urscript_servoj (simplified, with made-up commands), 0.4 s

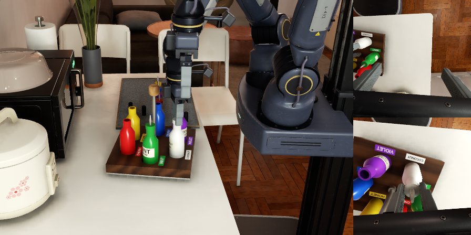R joints -51 58 -5 88 -12 50 40, 372 147 897, 0 0 -100, -29 96 0, 26. L joints 0 -2 -16 99 -20 78 -12, 350 384 1109, 0 0 -100, 0 100 0, 110. Torso joints 528. Base. Camera 349 1308 1474, 2 -90 -44, -100 -3 2
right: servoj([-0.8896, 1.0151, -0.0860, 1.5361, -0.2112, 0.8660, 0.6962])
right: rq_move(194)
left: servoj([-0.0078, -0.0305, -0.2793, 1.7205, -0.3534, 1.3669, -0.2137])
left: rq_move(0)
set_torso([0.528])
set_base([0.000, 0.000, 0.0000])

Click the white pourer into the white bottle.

right: rq_move(255)
left: servoj([-0.0084, -0.0325, -0.2786, 1.7235, -0.3543, 1.3654, -0.2121])
set_base([0.000, 0.000, -0.0001])
